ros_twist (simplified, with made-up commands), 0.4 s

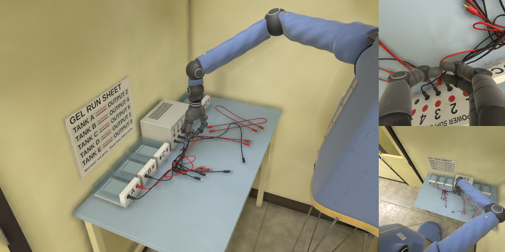R 787 -283 91, 2 2 -100, 40 91 3, 0, tips 0 -12 159, 15 6 159, -15 11 160. Base. Camera 136 843 1016, 43 -71 -55, -86 -51 -2

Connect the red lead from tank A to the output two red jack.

twist: {linear: {x: 0.073, y: -0.021, z: -0.007}, angular: {x: -0.05, y: -0.01, z: 1.29}}
gripper: {position: 0.000}
thumb: {thumb_x: 0.000, thumb_y: 0.000, thumb_z: 0.000}
index: {index_x: 0.000, index_y: 0.000, index_z: 0.000}
middle: {middle_x: 0.000, middle_y: 0.000, middle_z: 0.000}
cmd_vel: {linear: {x: 0.000, y: 0.000}, angular: {z: 0.000}}
